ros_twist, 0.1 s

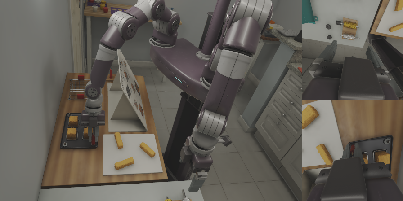R 497 2 54, 12 28 -95, 92 -40 0, 15. L 344 405 226, -1 0 -100, -40 -92 1, 94. Base. Camera 753 641 822, -51 -61 -61, -83 54 15

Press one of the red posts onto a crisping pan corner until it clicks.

right_twist: {linear: {x: -0.001, y: 0.000, z: -0.004}, angular: {x: 0.02, y: 0.01, z: 0.00}}
right_gripper: {position: 0.029}
left_twist: {linear: {x: 0.000, y: 0.000, z: 0.000}, angular: {x: 0.00, y: 0.00, z: 0.00}}
left_gripper: {position: 0.094}
cmd_vel: {linear: {x: 0.000, y: 0.000}, angular: {z: 0.00}}
